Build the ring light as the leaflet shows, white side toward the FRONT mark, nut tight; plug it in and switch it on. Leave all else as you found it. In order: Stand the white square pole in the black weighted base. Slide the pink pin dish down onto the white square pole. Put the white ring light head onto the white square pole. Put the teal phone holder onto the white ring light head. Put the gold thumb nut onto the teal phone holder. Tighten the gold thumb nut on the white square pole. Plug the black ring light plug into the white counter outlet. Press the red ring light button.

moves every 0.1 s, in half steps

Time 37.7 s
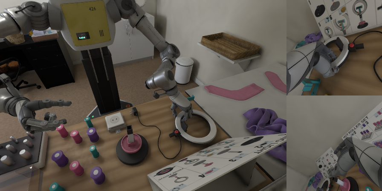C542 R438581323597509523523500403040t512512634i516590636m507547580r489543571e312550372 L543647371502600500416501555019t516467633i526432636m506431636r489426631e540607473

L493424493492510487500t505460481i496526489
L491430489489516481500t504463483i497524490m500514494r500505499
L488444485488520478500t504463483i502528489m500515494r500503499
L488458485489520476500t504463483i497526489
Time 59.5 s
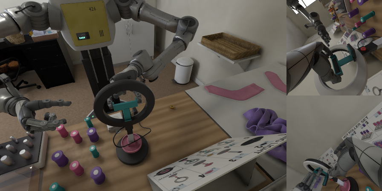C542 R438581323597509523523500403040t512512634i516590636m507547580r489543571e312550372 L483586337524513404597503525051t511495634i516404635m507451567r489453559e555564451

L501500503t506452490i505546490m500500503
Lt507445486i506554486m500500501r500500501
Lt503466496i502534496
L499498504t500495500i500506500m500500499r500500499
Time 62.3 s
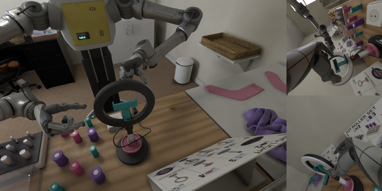C542 R450587325596508526526500403040t512512634i516590636m507547580r489543571e320557368 L489593369528523407595504530048t511493634i516406636m507453580r489457571e565557472

R514504504 L554568553514492504500t500494500i500505500e513510564
L554568553514492504500t501476498i502523498m500500498r500499498
L555568554514492504500t500499500i500501500m499500500r501500500
L555568554514492504500t499500500i500501500r500500501
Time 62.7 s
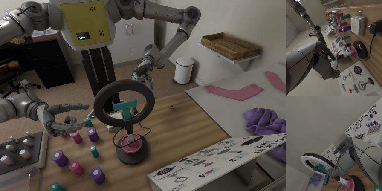C542 R451587325596508525525500403040t512512634i516590636m507547580r489543571e321559368 L501608381533534412593504536028t514480634i517418635m507453579r490456571e567560487

L557566552516492506500i499491500m500500501r500500501
L555566551516492506500e502498552
L554568553515492503500e499500548
L555568551515492503500e498504547
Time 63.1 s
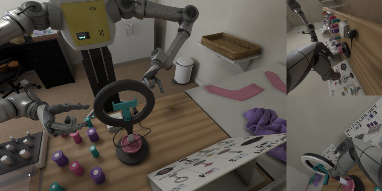C542 R451587325596509525525500403040t512512634i516590636m507547580r489543571e321558368 L514624393536545418591503542036t513486634i516413635m507453580r489456571e567560500

L555568551514492504500e497504541
L555568551514492504500e497500537
L555568551516492506500
L554568546516492506500
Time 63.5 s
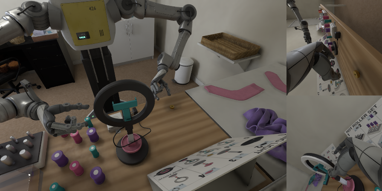C542 R451587325596509525525500403040t512512634i516590636m507547580r489543571e321558368 L526640404539554426588501547037t513486634i516413635m507453580r489456571e567560510

L549562528512494503500
L542550509509496501500
L528536494
L516522487
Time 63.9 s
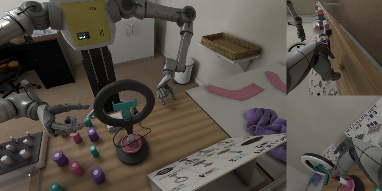C542 R451587325596509525525500403040t512512634i516590636m507547580r489543571e321558368 L534650405540558429587500549037t513486634i516413635m507453580r489456571e566562510

L507510490
hold
hold
hold
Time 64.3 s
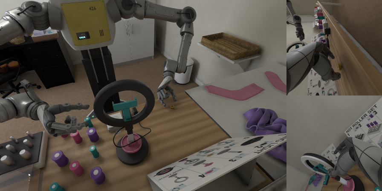C542 R451587325596509525525500403040t512512634i516590636m507547580r489543571e321558368 L535651404540559430587500549037t513486634i516413635m507453580r489456571e566563508

hold
hold
R497498501 L497498501
R496498499 L496498499
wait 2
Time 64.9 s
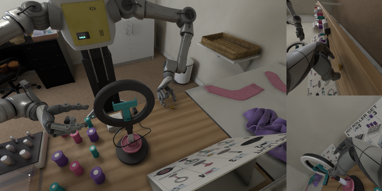C542 R451587325596509525525500403040t512512634i516590636m507547580r489543571e321558368 L534651404540559430587500549037t513486634i516413635m507453580r489456571e566564508

hold
R512500508t500501500i500497500 L506506492t501496500i500504500
R528502512t501504500i500494500 L511516481t501493500i500507500
R535504512t501508500i500491500 L512518479t502490500i500510500
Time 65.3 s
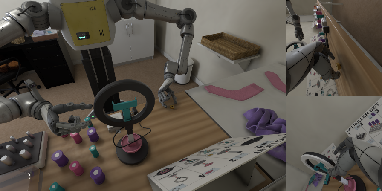C542 R455588326596509525525500403036t513514634i516586636m507547580r489543571e323561367 L536654401540558429587500549029t513481634i516417635m507453580r489456571e566565506

R537502513t502509500i500489500 L508514484t501491500i500511500
R527500511500502500500t501508500i500489500 L506506492t501492500i500511500
R515500510t501507500i500489500 L502502497t501492500i500511500
R506498506t501508500i500489499 Lt501491500i500510500
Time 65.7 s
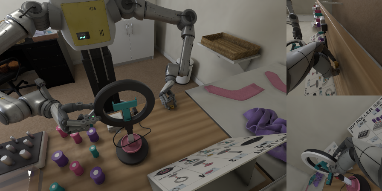C542 R460588328596509525525500403020t514524634i517572636m507547580r489543571e327567367 L537656399540558429587500549013t515471634i516430635m507453580r489456571e566565503

Rt502509500i500493499 Lt501491500i500504500
Rt501510500i500494500 Lt500500499
Rt500500499i500498500 Lt500496498i501506498m500500499r500500499
Rt500503498i501493498m500500499r500500499 Lt500492497i502512496m500500496r500500497
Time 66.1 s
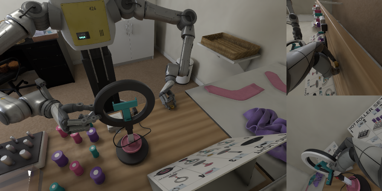C542 R460588327597509525525500403011t515530634i517567636m507547580r489543571e327568367 L537656399540559430587500549011t515470634i516432635m507453580r489456571e566566503

Rt500508497i502488496m500500496r500500497 Lt501488497i502513496
Rt501512497i502489496 Lt501487497m500500496r500500497
Rt501512497m500500496r500500497 Lt501487497m500500497r500500497
Rt501512497m500500497r500500497 Lt501487497m500500497r500500497
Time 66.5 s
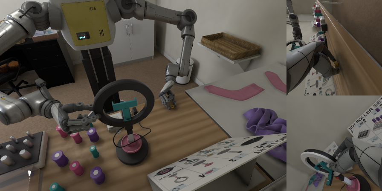C542 R460588327597509525525500403009t515531633i517564635m507547576r489543568e327568368 L537656399540559430587500550010t515470634i517434635m507453575r489456567e566566503

Rt501512497i501490497m500500497r500500497 L497496501t501487497m500500497r500500497
Rt501511498m500500497r500500497 L497484501t501487497m500500497r500499497
Rt501511498m500500497r500501497 L496470502t501488497m500500497r500499497
L488450499t501488497m500500497r500499497
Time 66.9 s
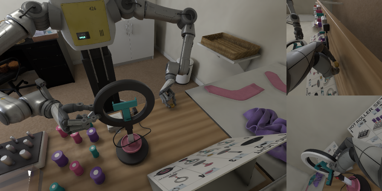C542 R460588327597509525525500403009t515531634i517564635m507547572r489544564e327568368 L537651399540559430587500550010t515470634i517433635m507453571r489455563e567564504

R498498503t501511497m500500497r500501497 L478434493t501488497m500500497r500499497
L459424482t501488497m500499497e504480501
Rt501511497m500500497r500501498 L443424474499500502500t501488497r500499499e507470468
L433430467t501488497
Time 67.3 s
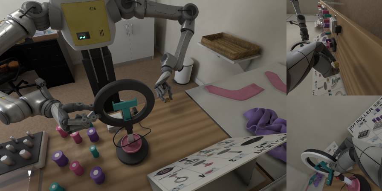C542 R460588328597509525525500403009t515531634i517565635m507547569r489545561e327568368 L528636394540559430587501550011t515470634i517433635m507452568r489454560e568558504

Rt501511497m500501498r500501499 L427434466t501488497
Rt501510497r500501499 L424438466t501488497
Rt501510497 L423440463t501488497
Rt501510497 L426440460t501488497
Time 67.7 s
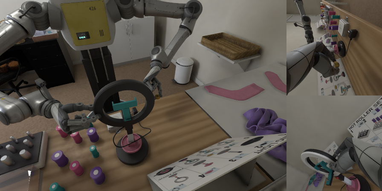C542 R460588328597509525525500403009t515531633i517564635m507548568r489546560e327568368 L512623386540559430587501550011t515470634i517433635m507452568r489454560e568552489

Rt501511498 L427440458t501488497e491472412
Rt501511498 L429440452t501488497e486470406
Rt501511498 L429440448t501488497
Rt501511497 L431442444t501488497
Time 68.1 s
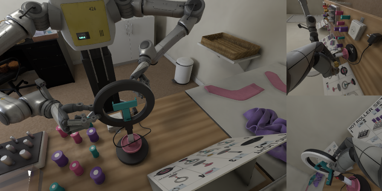C542 R460588327597509525525500403009t515531634i517565635m507548568r489546560e327568368 L497610375540559430587500550011t515470634i517433635m507452568r489454560e565546470

L434444444t501488497
L435444442t501488497
L437444439t501488497e460462413
L446452433t501488497
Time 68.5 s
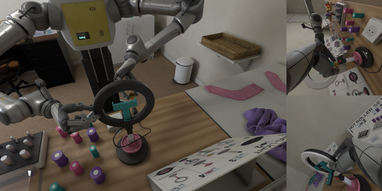C542 R460588327597509525525500403009t515531634i517565635m507548568r489546560e327568368 L483599361540559430587500550011t515470634i517433635m507452568r489454560e558540451

L457462428t501488497
L475476433500500500500t501488497
L493490442t501488497
L503498459t501488497
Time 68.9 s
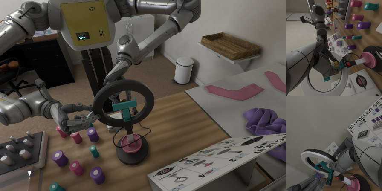C542 R460588327597508525525500403009t515531634i517565635m507548568r489546560e327568368 L479595347540559430587500550011t515470634i517433635m507452568r489454560e551536440

L507500476t501488497
L504500491t501488497
L501500498t501488497
Lt501488497
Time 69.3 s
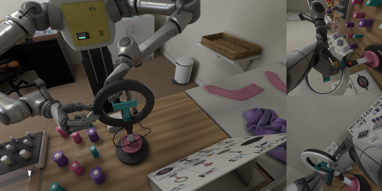C542 R460588327597509525525500403009t515531634i517565635m507548568r489546560e327568368 L479595344540559430587500550011t515470634i517433635m507452568r489454560e550536438

Lt501488497
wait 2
R501496506 L501498506
R503496507
L502498504
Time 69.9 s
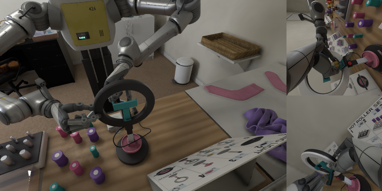C542 R460588328597509525525500403009t515531634i517565635m507548568r489546560e327569368 L479595344540559430587500550011t515470634i517433635m507452568r489454560e550537439

hold
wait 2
L501500503
L502502501504500501500
L503504499508500503500
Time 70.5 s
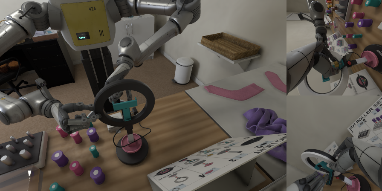C542 R460588328597508525525500403009t515531634i517565635m507548568r489546560e327569368 L480596344540560431587500550011t515470634i517433635m507452568r489454560e550536439

L500506500
L499508502
L501508503
L501506503
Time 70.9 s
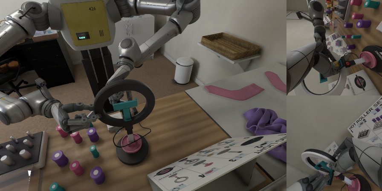C542 R460588328597508525525500403009t515531634i517565635m507548568r489546560e327569368 L480598344539562432587499550011t515470634i517433635m507452568r489454560e550537438

hold
hold
hold
Rt502516495i503484494m500500501r500500501 L499500504499500502500t501493498i501506498
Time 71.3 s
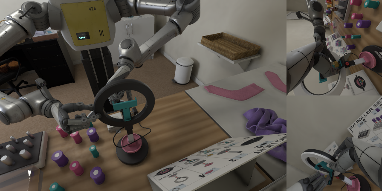C542 R460588328597508525525500403009t515531634i517565635m507548568r489546560e327569368 L480598344539562432587500550011t515470634i517433635m507452568r489454560e550537438

Rt503532487i506468485m500500502r500500502 L497498508t500499500i500501500
Rt507548473i511454469r500500501 L498498511497504501500t500501500i500499500
Rt507550471i511453466m500500501 L492498512494508498500
Rt508551470i511451465m500500499r500500499 L474500514491510496500t500501500i500500499e497510493
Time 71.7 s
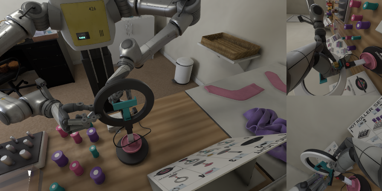C542 R460588328597509525525500403006t516535632i517566635m507548569r489546562e327569368 L478598346537560429589501547013t515471634i516431635m507452568r489454560e551539440

Rt507547473 L459500514489512495500t500501500i500500499e490518486
Rt506544475i512446464 L482498502489514495500t500503499i500496500
Rt506541476i513444462 L516500491489514495500t500502500i500494501m500501505r500502505
Rt505541476 L527500485489514495500t500501500i500494501r500501506
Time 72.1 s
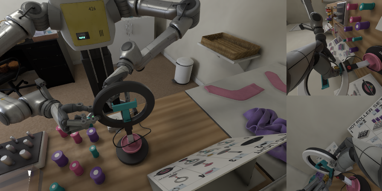C542 R460588327597509524524500403004t517539632i517570635m507548568r489546561e327569368 L476598345532552421593501538020t514476634i517427635m507452570r489455563e551543441

Rt505541476 L517500482488516497500t500501500m500500506r500501506
Rt505541476 L506502477488516497500m499500507r500501506
Rt505541476 L499500476488514497500m499500506r500501505
Rt505541476 L507500486489512498500t501496500m500500502
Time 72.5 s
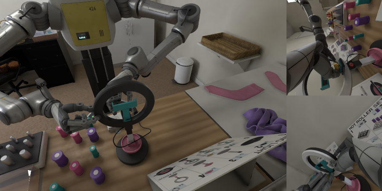C542 R460588328597508524524500403004t517539632i516570634m507548568r489546561e327570368 L477598340524544414596501527024t514479634i517424636m506453578r489456570e553549443

Rt505541476 L519500503492508497500t501495500m500500502
Rt505541476r500501499 L517498536m500500502
Rt505541476 L503498560497502501500
Rt504541476 L476498547m500500502
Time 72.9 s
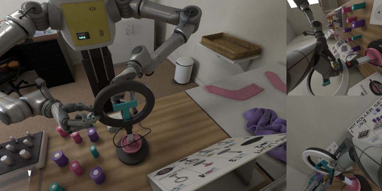C542 R461588328597509524525500403004t517539632i516570634m507548568r489547560e327569368 L479599348522542412597501525019t514474634i517424636m507453579r489456571e557552450

Rt504541476 L457498517m500500501
Rt504541476 L479498491e488494478
Rt504541476 L510498478
Rt504541476 L520498477
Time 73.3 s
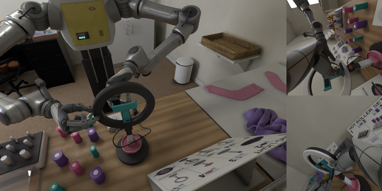C542 R460588327597508524524500403004t517539632i516570634m507548568r489547560e327569368 L477599346522542412597501525019t514474634i517424636m507453580r489456571e555551447

Rt504541476i513443462 L513498477
Rt504540477 L502498472
Rt504540477 L494498472
Rt504540477 L503498485
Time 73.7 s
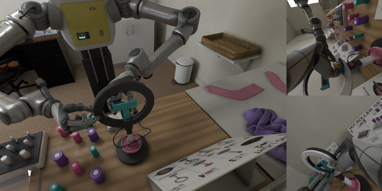C542 R460588328597508524524500403004t517539632i517570634m507548568r489547560e327569368 L477599340522542412597501525022t514477634i517424636m507453580r489456571e554552445

Rt504540477 L518498502t501495500
Rt504540477 L517496536
Rt504540477 L503498560t500499500
Rt504540477 L476498547t500501500
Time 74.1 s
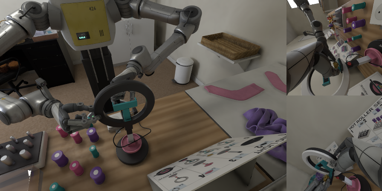C542 R461588328597509525525500403004t517539632i517570634m507548568r489547560e327569368 L479599348522542412597501525018t515473634i517424636m507453580r489456571e557552450

Rt503540477 L457498517
Rt503540477 L478498490
Rt503540477 L510500478
Rt503540477i513443461 L520498477
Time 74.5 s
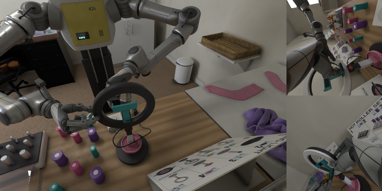C542 R460588327597508524524500403004t517539632i517570634m507548568r489547560e327569368 L477599346522542412597501525019t514474634i517424636m507453580r489456571e555553448

Rt503540477 L514498478
Rt503540477 L502498472e489498481
Rt503540477 L494498472
Rt503540477 L504496483t501496499
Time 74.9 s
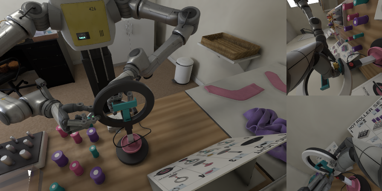C542 R460588327597508524524500403004t517539632i517570634m507548568r489547560e327569368 L477599340522542412597501525022t514477635i517424636m507453580r489456571e554552445

Rt503540477 L518496502t501495499
Rt503540477 L516498537
Rt503540477 L502498559t500499500
Rt503540477 L477498545t500501501
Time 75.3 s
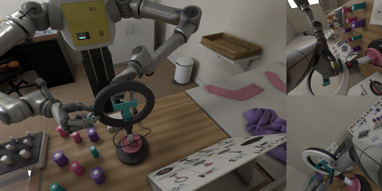C542 R461588328597509525525500403004t517539632i517570634m507548568r489547560e327569368 L479599348522542412597501525018t515473634i517424636m507453580r489456571e557552450

Rt502540477 L458498515
Rt502540477 L478500493t500501500
Rt502540477 L511500481
Rt502540477 L520498477
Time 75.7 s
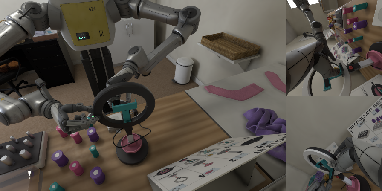C542 R460588327597508524524500403004t517539632i516570634m507548568r489547560e327569368 L477599346522542412597501525019t515474634i517424636m507453580r489456571e555552448

Rt502540477i513443461 L513498477
Rt502540477 L502498472
Rt502540478 L494496472
Rt502540478 L503496485t501495500
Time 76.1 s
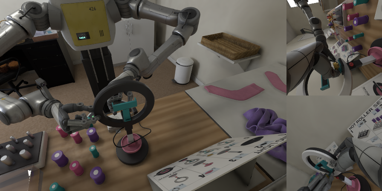C542 R460588328597508524524500403004t517539632i517570634m507548568r489547560e327569368 L477599340522542412597501525022t514477634i517424636m507453580r489456571e554553445

Rt501540478 L517498504
Rt501540478 L517498536t501496500
Rt501540478 L504498558t500499500e517492528
Rt501540478 L477498545t500501500e502490501
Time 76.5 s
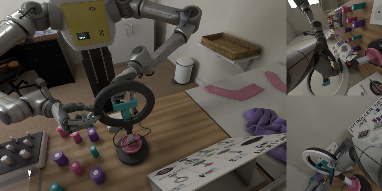C542 R461588328597509525525500403004t517539632i517570634m507548568r489547560e327569368 L480599348522542412597501525018t515473634i517424636m507453580r489456571e557552450

Rt501540478 L457498517e485496473
Rt501540478 L477500492e487500477
Rt501540478 L509498479e496506495
Rt501540478 L520498477
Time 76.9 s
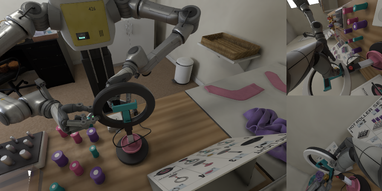C542 R460588327597508524524500403004t517539632i516570634m507548568r489547560e327569368 L476599346522542412597501525019t514474634i517424636m507453580r489456571e555551447

Rt501540478 L514498478
Rt501540478 L502498472
Rt501540478 L496498471
Rt501540477 L504498483t501495500
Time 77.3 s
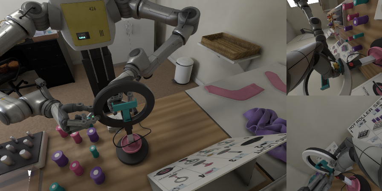C542 R460588328597508524524500403004t517539632i517570634m507548568r489547560e327569368 L478599340522542412597501525022t514477635i517424636m507453580r489456571e554552445

Rt500540477i512443460 L516498501t501494499
Rt500540477 L513496528
Rt500540478 L501496542t500499500
Rt501540478 L497498529t500502500
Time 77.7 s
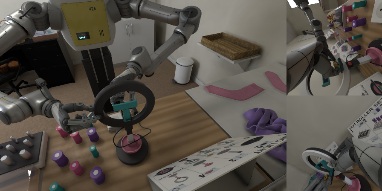C542 R461588328597509525525500403004t517539632i517570634m507548568r489547560e327569368 L479599345522542412597501525018t515473634i517424636m507453580r489456571e556552449

Rt501540478 L498500511
Rt500540477
Rt500540478 L499498502
Rt500539478
Rt500539478
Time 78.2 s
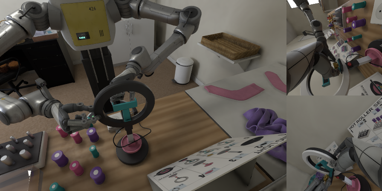C542 R460588328597509525525500403004t517538632i517570634m507548568r489547560e327569368 L479599346522542412597501525019t514474634i517424636m507453580r489456571e556552450

Rt500539478
Rt500540478
Rt500540478
Rt500539478
Rt500539478
Rt500539478
Rt500539478 L486496507
Rt500539478 L461494515501500498500
Rt500539478 L466494508503498499500
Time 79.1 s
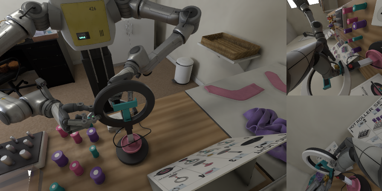C542 R461588328597509525525500403004t517539632i517570634m507548568r489547560e327569368 L476598347522542412597501525022t514477634i517424636m507453580r489456571e555552447

Rt500539478 L497496491
Rt499539478 L516496479t501494500
Rt499539479 L516498477t501493500
Rt499539479i512442460 L508498474500498500500t501493500
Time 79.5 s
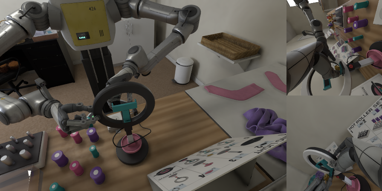C542 R460588327597509524524500403004t517539632i517570634m507548568r489547560e326569368 L477598344523543413597501526024t514479635i517424636m507453580r489456571e554551446

Rt499539479 L496498471t502491499
Rt499539478 L498498477502500501500e487494479
Rt499539479 L510498492t502490499e498496496
Rt499539479 L517498518t502491499
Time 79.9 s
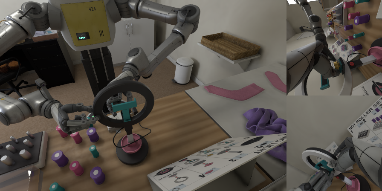C542 R460588327597508525525500403004t517539632i517570634m507548568r489547560e326569368 L478598339524544413596501527019t514474634i517424636m507453580r489456571e553550444

Rt499539479 L512496551
Rt499539479 L489496555
Rt499539479 L462498532
Rt499539479 L464498503t500501500
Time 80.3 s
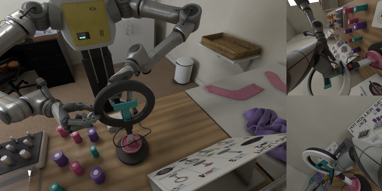C542 R461588328597509525525500403004t517539632i517570634m507548568r489547560e327569368 L476598348523544413596501527016t515471634i517424636m507453580r489456571e555550447

Rt499539479 L497500483
Rt499538479 L516500477
Rt499538479 L517500475
Rt498538479i512441459 L507500471500500500500
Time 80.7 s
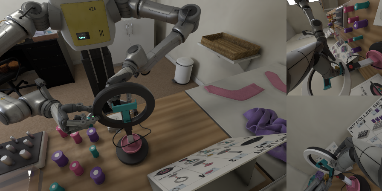C542 R460588327597509524524500403004t517539632i517571634m507548568r489547560e326569368 L477598345524544413596501527022t514477634i517424636m507453580r489456571e554550446

Rt498537479 L497500464
Rt498538479 L498498474
Rt498538479 L511498491t502491499
Rt498537479 L517496518t502491499
